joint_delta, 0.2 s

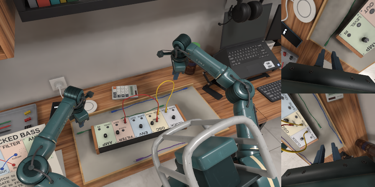R joints 115 22 -91 55 -84 104 -42, 593 -190 242, 16 -6 -98, 95 -26 17, 22. L joints 111 47 -101 82 -85 93 -32, 544 308 127, 13 9 -99, -91 -40 -15, 22. Torso joints 193. Base. Camera -104 229 919, 66 -23 -71, -32 -95 0

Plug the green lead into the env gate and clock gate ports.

R476415456406459512421500 L493445472434468539434500 B500500500
